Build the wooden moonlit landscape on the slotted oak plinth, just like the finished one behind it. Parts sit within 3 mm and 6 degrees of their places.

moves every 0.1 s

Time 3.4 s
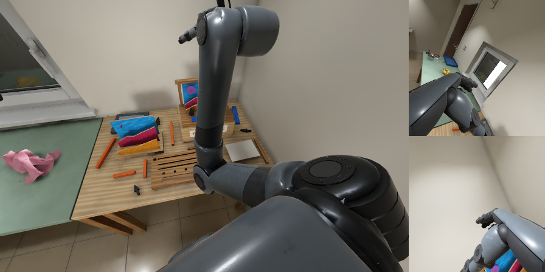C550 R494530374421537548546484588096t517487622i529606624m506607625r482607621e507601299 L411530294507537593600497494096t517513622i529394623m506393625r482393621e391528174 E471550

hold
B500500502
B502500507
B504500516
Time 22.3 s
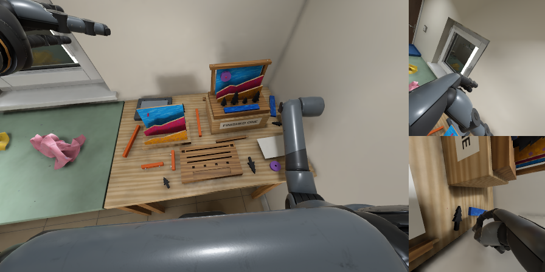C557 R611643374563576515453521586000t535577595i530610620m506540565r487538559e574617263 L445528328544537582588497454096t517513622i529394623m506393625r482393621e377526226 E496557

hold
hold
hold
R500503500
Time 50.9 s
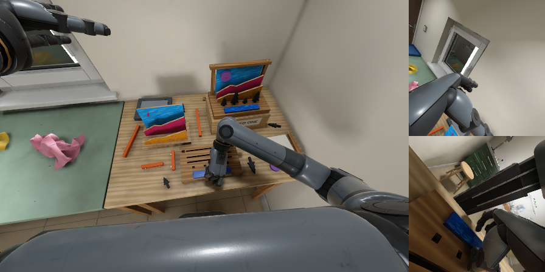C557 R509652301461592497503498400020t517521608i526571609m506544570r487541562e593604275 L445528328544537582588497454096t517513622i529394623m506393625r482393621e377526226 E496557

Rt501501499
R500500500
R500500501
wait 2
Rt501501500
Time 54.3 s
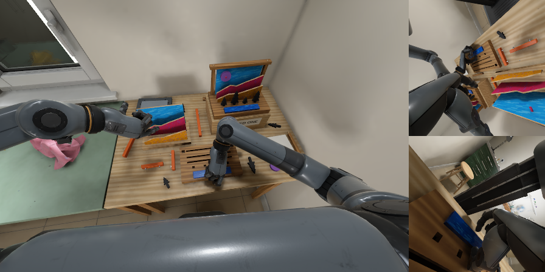C557 R509652301461592497503498400020t517522608i526571609m506544571r487540563e593603276 L451593327509548587414460531071t517513622i529395624m506456575r487460567e375536230 E496557

L493535493473468470500e498507498
L492532493475471474500
L492529493477473478500
Rt501500500 L492525494480476482500
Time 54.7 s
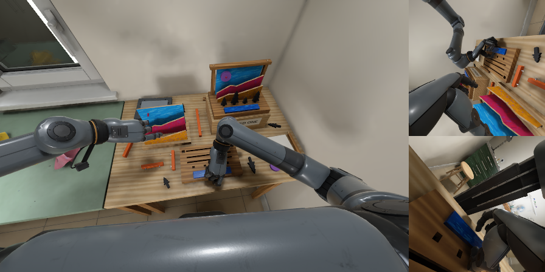C557 R509652301461592497503498400020t517522608i526571609m506544571r487540563e593604276 L448606324499573568400499500071t517513622i529395624m506456575r487460567e374539230 E496557

L493521495484480485500
L494517495488484488500
L496513496492489492500
L498507497495494496500
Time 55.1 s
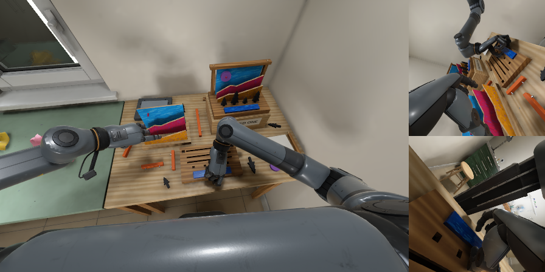C557 R509652301461592497503498400020t517521608i526571609m506544571r487540563e593604276 L445615322500586551405516473071t517513622i529395624m506456575r487460567e374540229 E496557

L499502499
L500500500500499500500
hold
hold
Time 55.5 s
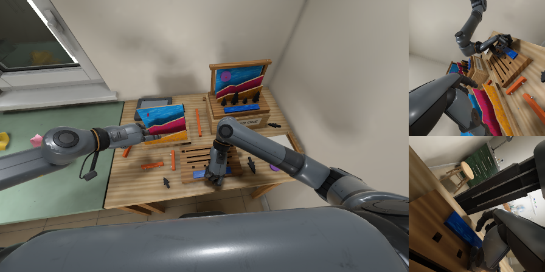C557 R509652301461592497503498400020t517521608i526571609m506544571r487540563e593604276 L445615322499586551406516471071t517513622i529395624m506456575r487460567e374540229 E496557

R502491499
R503480497500501499500
R501470497498503496500m500500501r500500501
R497465497497506493500t500503500i500497500m500500504r500500504e502490514
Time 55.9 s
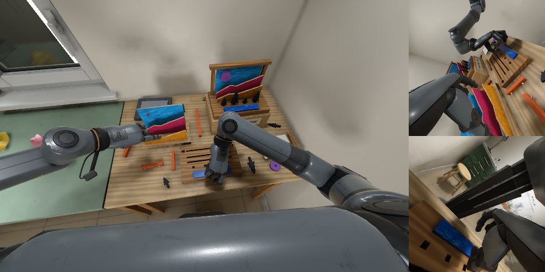C557 R509642301465594497499496400020t518522608i526571609m506544572r487540564e594602277 L445615322499586551406516471071t517513622i529395624m506456575r487460567e374540229 E496557

R492467497496510491500t500505500i500495500e499490517
R488473497495512490500
R484479496494513491500i500495500
R482484496495514492500i500495500
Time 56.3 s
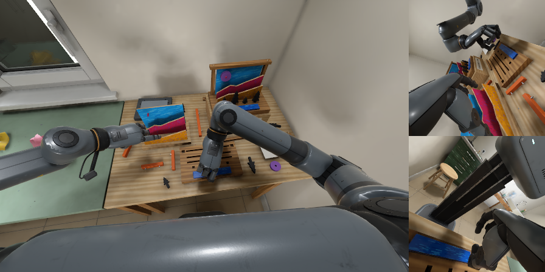C557 R504631299478597495480491402012t518526608i526565609m506544575r487540567e592599283 L445615322499586551406516471071t517513622i529395624m506456575r487460567e374540229 E496557

R481489496496515493500t500501500
R479492496497516495500t500502500
R479495496498517497500t499503500
R478498495499517498500t500501499i500498499m500500499r500500499
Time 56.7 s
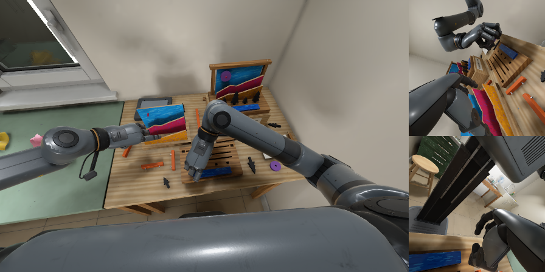C557 R496628297484599496459490410009t518528608i525562609m506544575r487540567e588601284 L445615322499586551406516471071t517513622i529395624m506456575r487460567e374540229 E496557

R477502495501517499500t500501500i500501500m500499500r500500499
R476504495502517500500i500499500
R477506495503517502500t500503499i500497499m500500497r500500498
R476508494504517503500t500500499i500499500m500501500r500500501
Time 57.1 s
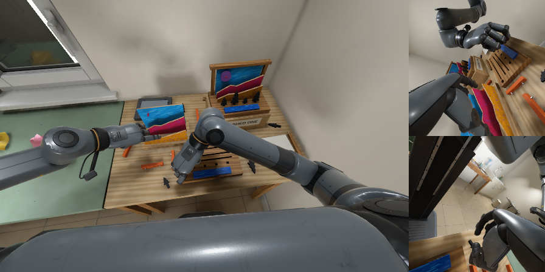C557 R484631295483599504434492425005t518530607i525560608m506544573r487540565e585605281 L445615322499586551406516471071t517513622i529395624m506456575r487460567e374540229 E496557

R476510494505516504500t500501500i500501500r500500501
R476513494506516505500m500500502e494514477
R476516495507516505500t500500501i500502501e493516474
R477519495508515505500e493515473
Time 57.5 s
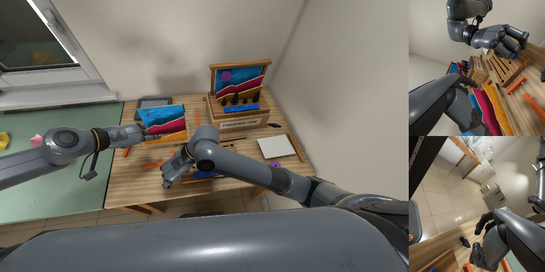C557 R473637293479596517419493442006t518530608i525562609m506544575r487540567e582611272 L445615322499586551406516471071t517513622i529395624m506456575r487460567e374540229 E496557

R477523494508515505500e492515469
R478527494508514505500
R482529495508512505500
R486530496507510504500
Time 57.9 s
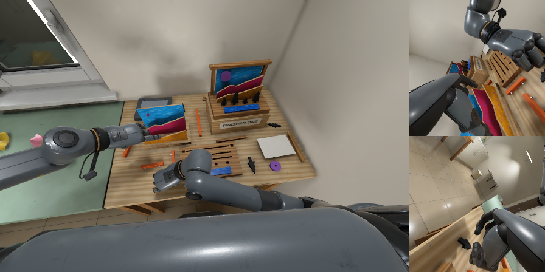C557 R465646292477593530410492457007t518530608i525563609m506544575r487540567e578617259 L445615322499586551406516471071t517513622i529395624m506456575r487460567e374540229 E496557

R492525497505507502500
R497518499503504501500
R500510500502502501500
hold
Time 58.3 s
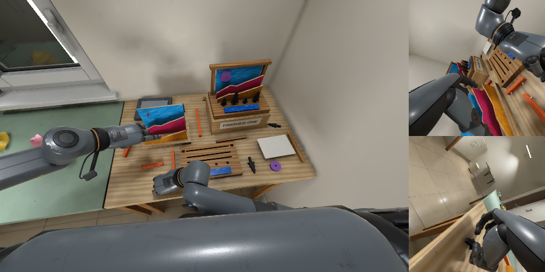C557 R463654291477590536407491463007t518530608i525563609m506544575r487540567e577618253 L445615322499586551406516471071t517513622i529395624m506456575r487460567e374540229 E496557

hold
hold
R500502500
R500504500500501500500
R500505499
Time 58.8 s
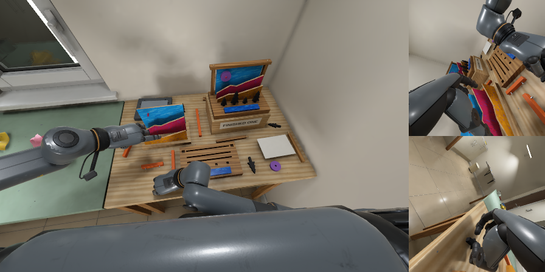C557 R463655291478590537407492464007t518530608i525563609m506544575r487540567e577618252 L445615322499586551406516471071t517513622i529395624m506456575r487460567e374540229 E496557

R500505499500501500500
R500505500
R500504500
R501504500
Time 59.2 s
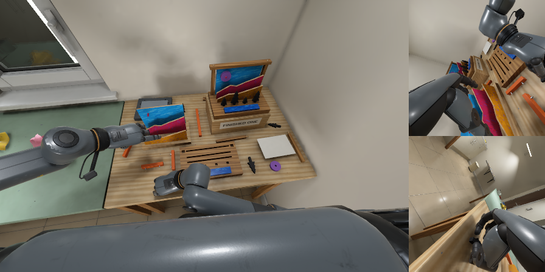C557 R463657291478590537407492465007t518530608i525563609m506544575r487540567e577619251 L445615322499586551406516471071t517513622i529395624m506456575r487460567e374540229 E496557

R501505500
R500505500
R500504500
R500504500
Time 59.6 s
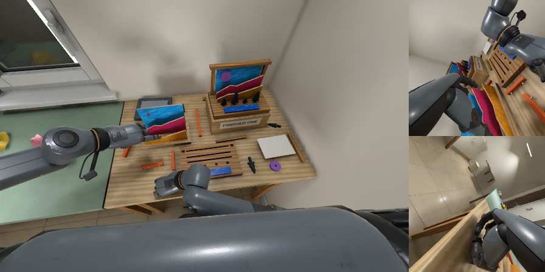C557 R463659291478590537407491465007t518530608i525562609m506544575r487540567e577619251 L445615322499586551406516471071t517513622i529395624m506456575r487460567e374540229 E496557

R500506500
R500500500
R501499500
hold
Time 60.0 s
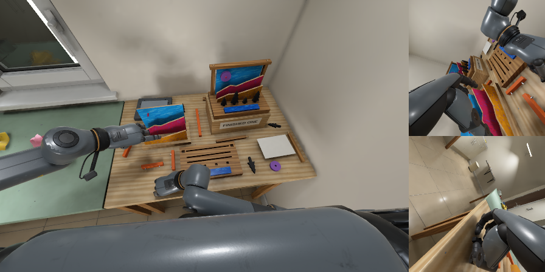C557 R463659291478590537407491465007t517530608i525562609m506544575r487540567e577619251 L445615322499586551406516471071t517513622i529395624m506456575r487460567e374540229 E496557

hold
hold
hold
Rt500505500i500495500
hold
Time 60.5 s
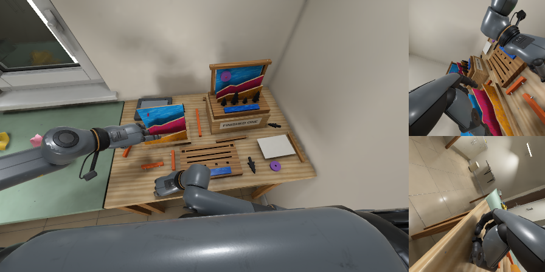C557 R463659291478590537407492465004t518532608i525560609m506544575r487540567e577619251 L445615322499586551406516471071t517513622i529395624m506456575r487460567e374540229 E496557

Ri500495500
Rt500503500i500495500
Rt500498500i500499500
Rt501501498i500497498m500500499r500500499
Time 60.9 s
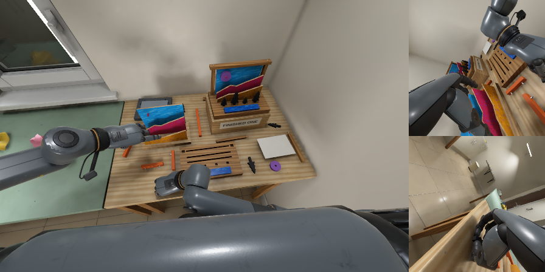C557 R463659291478590537407492465000t517533608i525557609m506544575r487540567e577619251 L445615322499586551406516471071t517513622i529395624m506456575r487460567e374540229 E496557

Rt501505496i500495496m500500497r500500497
Rt501508496i499493496
R500494500t501504498i500496498m500500497r500500497 L501498500500500499500t500495502i499510502
R500485500t501503500i500497500m500500497r500500497 L503494500499501497500t500489502i498516502
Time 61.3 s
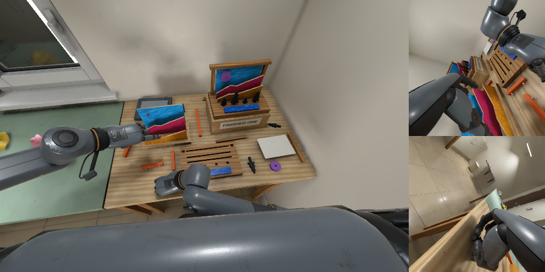C557 R463657291478590537407492465000t517535606i525556608m506544572r487540563e577619251 L445615322500586550406517471066t517511623i528400625m506456575r487460567e374540229 E496557

R499473502499499500500i500497499m500500497r500500497 L506489501499501494500i499515501
R498462504498497500500m500500497r500500497 L511486502498501492500t500489501i499511500
R501456508497494500500t501504499i500496498m500500497r500500497 L516486503498502491500t500489500i499510500
R507453514497492500500e501492532 L520486504498502490500t500490500i499511500
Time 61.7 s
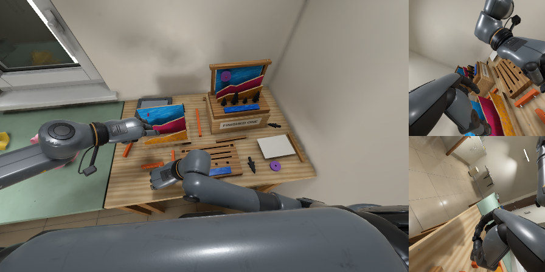C557 R463640294476591533409490459000t517535607i525556609m506544568r487540559e577617259 L451609323512587548408528473043t517496624i527417625m506456575r487460567e374544228 E496557

R514454519498490501500t501505498i500495498m500500497r500501498e506489533 L522487504497502489500t500491500i499511500
R522457522498488502500t501506498i500494497m500500497e514484533 L524487504497502488500t500491500i499511500
R529462525499487503500t501507497i500493496m500500497r500501499e520481529 L526488504498502488500t500491500i499511500
R533468527501486504500t501508497i499492496m500501498r500501499e524480522 L526489504498502489500t500492500i500506500
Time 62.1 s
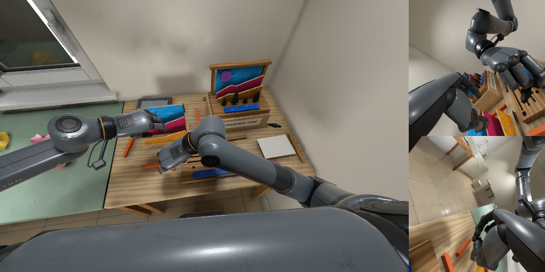C557 R473622303467591526418487444000t517535607i525556609m506544564r487541558e582611272 L462603324529585544413543474025t517485624i526431625m506456575r487460567e373553232 E496557

R537473529503486506500t501508496i499492495r500501499e527481513 L527489505497503489500t500492499i500504499
R541477530504487507500t501509496i499491495r500501499e528482505 L528490505497503489500t500490500
R543481530505488509500t502509496e526485497 L528491505498502489500t500499499i500504499
R544485529506489511500 L528491505498502489500t500496499i499508498m500500498r500500498
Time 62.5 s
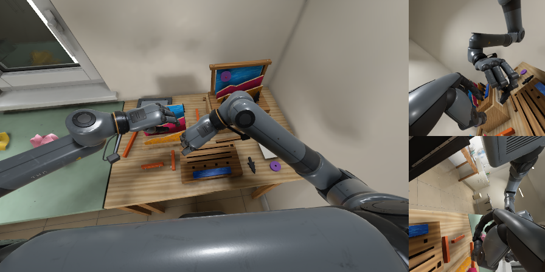C557 R490612315452584525433483428000t516535607i525556609m506545564r486543557e594604275 L475599326544581539420555476016t517478624i525434624m506456575r487460567e375563239 E496557

R543489528507490513500 L528492505498502489500t500497500i500500501m500499500r500501500
R542492527507491514500 L529493505498502489500t500495500i500501500m500499500r500500499
R541494525507492515500 L530494505497502488500t501490499i500505499m500500498r500500498
R538496522507492515500 L530494506497502488500t499500500i500498500m500501501r500500501
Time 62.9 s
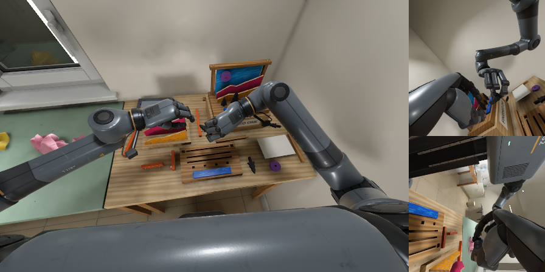C557 R507608326432569524448478417000t517535607i525556609m506545564r486543557e600601269 L489596328559573534430568476007t518471623i525439624m506456573r487460565e379575247 E496557

R535498520507493516500 L530495506498502489500t499501500r500500501
R532500518506494516500 L530497506498502489500
R529501515505495515500 L531499507498501489500
R523502510504496514500 L531500507498501489500
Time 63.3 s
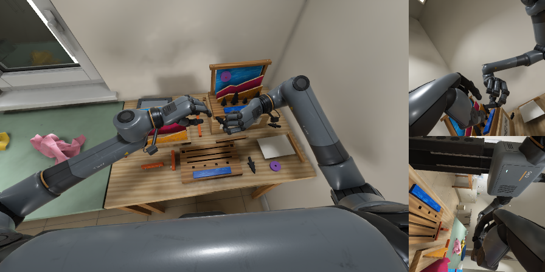C557 R520607333415549522462475411000t517535607i525556609m506545564r486543557e600603266 L503594331571563530442577475012t516474623i525434625m506457575r487460566e388588254 E496557

R516502506503497511500 L528503506498502491500
R510501503502498507500t502506497i499494496 L524505505498502492500
R505501501501498504500t502503499i500496498 L519505505499501494500
R502501500 L512505504499500496500
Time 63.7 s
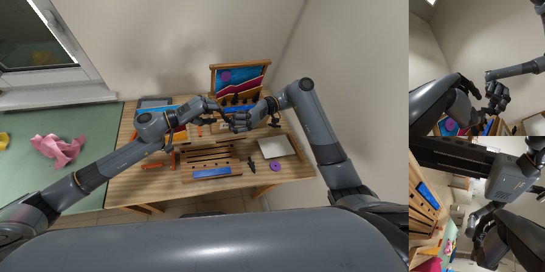C557 R524607334410539520468473409000t517535607i525556609m506545564r486543557e598605266 L513596334578556527450583474012t516474623i525434625m506457575r487460567e398599257 E496557

L507504502
hold
hold
hold
hold
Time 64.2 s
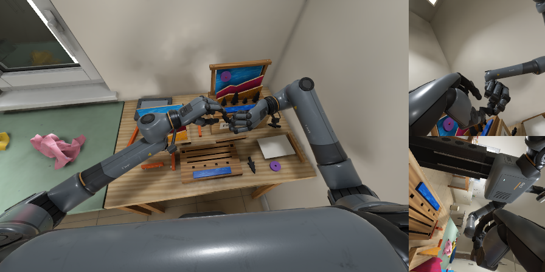C557 R524607334410539520468473409000t517535607i525556609m506545564r486543557e598604266 L514597334579555527451583474012t516474623i525434625m506457575r487460567e400601258 E496557

L502505503501501498500
L505510505501501496500
L508511505
L510508505500500499500
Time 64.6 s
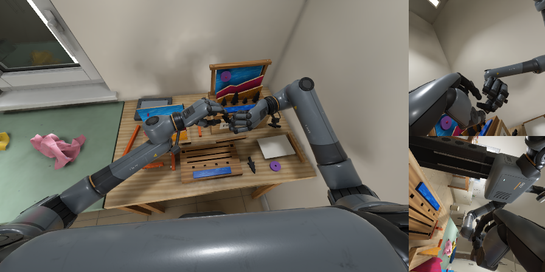C557 R524607334410539520468473409000t517535607i525556609m506545564r486543557e598604266 L516600336581552527453585475012t516474623i525434625m506457575r487460566e405605257 E496557

L508505503
L505503501
L502501500
hold
Lt500498500i500501500
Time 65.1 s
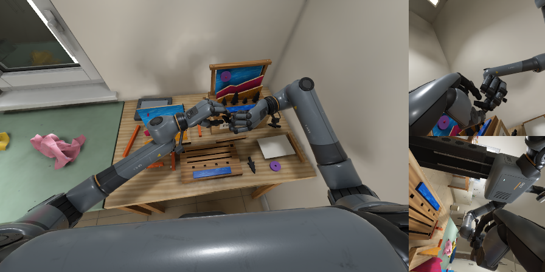C557 R524607334410539520468473409000t517535607i525556609m506545564r486543557e598604266 L518602337581552526454585475012t516474623i525434625m506457575r487460566e407606258 E496557

Lt500495500i499504500
hold
L500500500i499504500
Lt500497500i499504500
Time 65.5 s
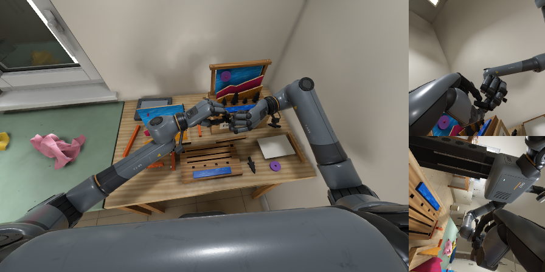C557 R524607334410539520468473409000t517535607i525556609m506545564r486543557e598604266 L518602337581552526454585475005t517469623i525438625m506457575r487460566e407606258 E496557

Lt500497500i499504500
Lt500497500i499504500
Lt500497500i499504500
Lt500497500i499505500
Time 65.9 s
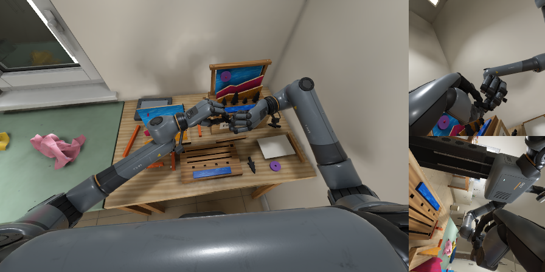C557 R524607334410539520468473409000t517535607i525556609m506545564r486543557e598604266 L518602337581552526454585475000t517466623i524442625m506457575r487460566e407606258 E496557

Lt500496500i500501500
Lt501494498i499507497m500500499r500500499
Lt502486495i499515493m500500497r500500497
Lt503480492i498521490
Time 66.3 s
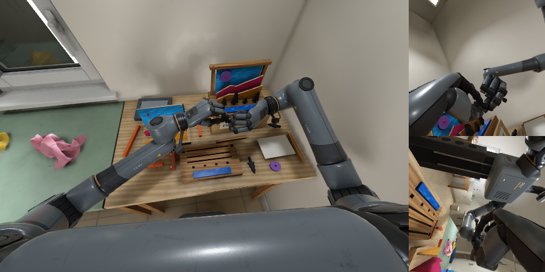C557 R524607334410539520468473409000t517535607i525556609m506545564r486543557e598604266 L518602337581552526454585475000t516464623i524444624m506457573r487460565e407606258 E496557

Lm500500497r500500497
Lm500500497r500500497
Lt504481493i498520491m500500497r500500497
Lm500500497r500500497
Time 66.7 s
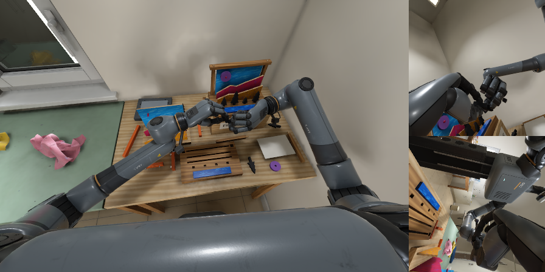C557 R523607334410539520468473409000t517535608i525556609m506545564r486543557e598605266 L518602337581552526454585475000t515463623i524445624m506457570r487460561e407606258 E496557

Rt501503499i500497498 Lm500500497r500500497
Rt500501499i500499499
Rt500499500i500501500 Lt505481492m500500497r500499498
Ri500501500
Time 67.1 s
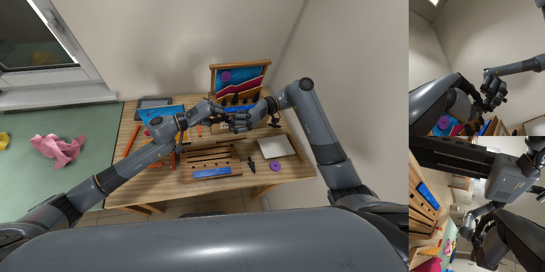C557 R524607334410539520468473409001t517534608i525557609m506545564r486543557e598605266 L518602337581552526454585475000t514463622i524445625m506457566r487459558e407606258 E496557

Rt500498500i500502500
Rt500497500i500503500 Lt506481493i498520490m500499498r500499499
Rt500494500i501507500m500500502r500499502
Rt500497500m500499505r500499505
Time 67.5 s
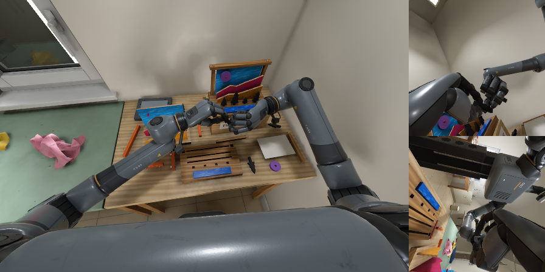C557 R524607334410539520468473409007t517530608i525561609m506545565r487542558e598604266 L518602337581552526454585475000t514463622i524445624m506456564r487458557e407606258 E496557

Rt500498500m500498507r500499505
Ri500501500m500499507r500499506
R501499499m500500506r500499505
R509496497r500499504
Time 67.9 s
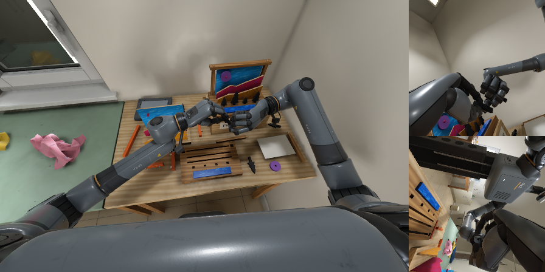C557 R524607334410539520468473409008t517529608i525564609m506543572r487541564e598604265 L518602337581552526454585475000t514463622i524445624m506456564r487458557e407606258 E496557

R517493496500501499500
R518494495500504494500m500500501r500500501
R515498496500507489500 Lt508481493m500499499r500499499
R510510499500510486500
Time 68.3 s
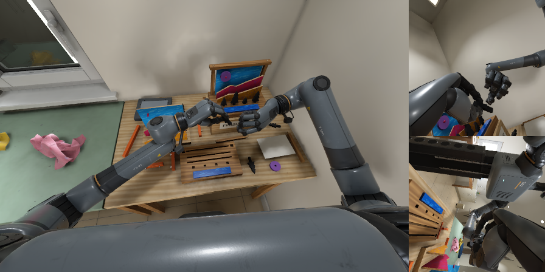C557 R531605333415547526460476411009t517529608i525564609m506544575r487540566e603602261 L518602337581552526454585475000t514463622i524445624m506455564r486458557e407606258 E496557

R505521502500512485500
R502528504500512485500
R502530505500512485500
R503531505500513486500
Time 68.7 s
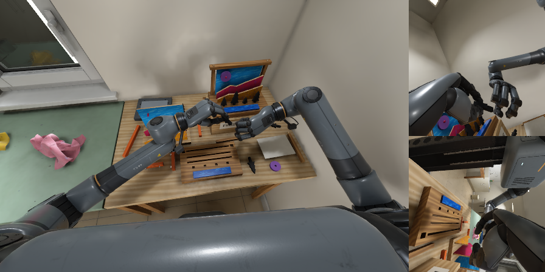C557 R534619335437566541439490422008t517529608i525564609m506544575r487540566e607600256 L518602337581552526454585475000t516464623i524445624m506455563r486457556e407606258 E496557

R503530505501514487500 L500499500
R504529505502514487500 L502495499503499501500
R506528506502515487500 L504490499507499503500
R507528506502515487500 L507485498510497505500
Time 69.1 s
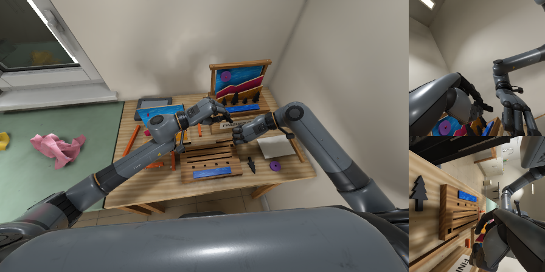C557 R537632338461575554422505437008t517529608i525564609m506544575r487540566e608600250 L520599337579553531451585480000t516464623i524445624m506455563r486457556e407606259 E496557

R508526505502515488500 L510482496511495508500
R508523503502514490500 L512483494509493511500
R507520502502512491500 L514484493506491513500
R506516501502509493500 L513487492502489513500
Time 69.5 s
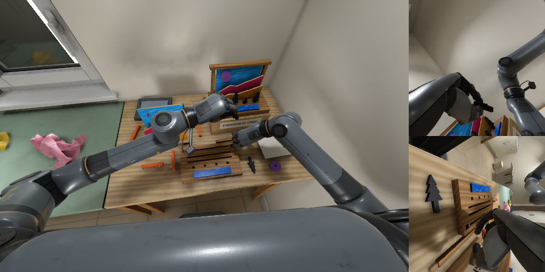C557 R541642340484577562413519454008t517529608i525564609m506544575r487540566e608600246 L525592334565561546439578483000t516464623i524445624m506455563r486457556e401595270 E496557

R505512500502506496500 L511492492499487513500e488429554
R503507500501503498500 L509498492496486512500
L510502490495486513500
L510506488495486513500
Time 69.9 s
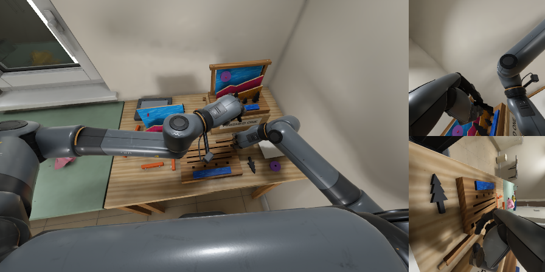C557 R542644340488576564412522457008t517529608i525564609m506544575r487540566e608601244 L529592330542574553431564466000t516464623i524445624m506455563r486457556e400570290 E496557

L510511486496486513500
L509521481500487513500e535506521
L508530477505489512500e536517515
L504533477511494509500e526522505
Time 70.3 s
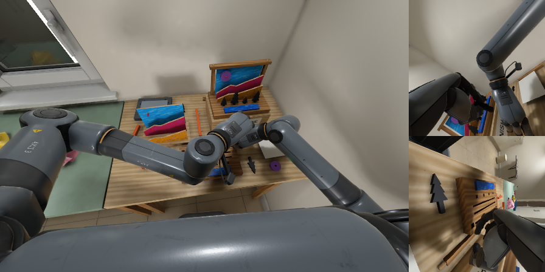C557 R542644340488576563412522457008t517529608i525564609m506544575r487540566e608601244 L532602322519577560428553455000t516464623i524445624m506455563r486457556e414571299 E496557

L500533480516500506500e514520498
L496531483517505504500
L494528486517507503500
L493526489516508502500
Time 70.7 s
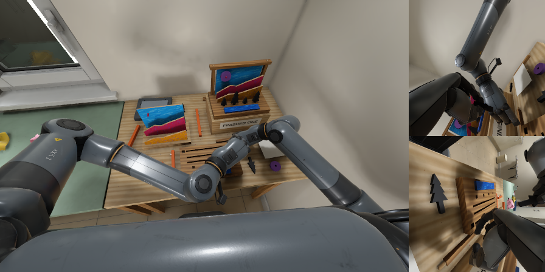C557 R542644340488576563412522457008t517529608i525564609m506544575r487540566e608601244 L530614316519563576423557471000t516464623i524445624m506455563r486457556e417578297 E496557

L493524490515510502500e495500497
L493520493511511504500e494491502
L493514496506511508500e493484505
L495510498501511512500e493478507
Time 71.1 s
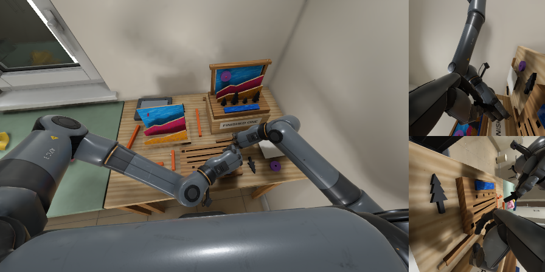C557 R542644340488576563412522457008t517529608i525564609m506544575r487540566e608601244 L528622313527551582416555494000t516464623i524445624m506455563r486457556e415575297 E496557

L496507498498511514500e495474508
L497505498497511515500
L497505499497511515500
L497505499496511514500
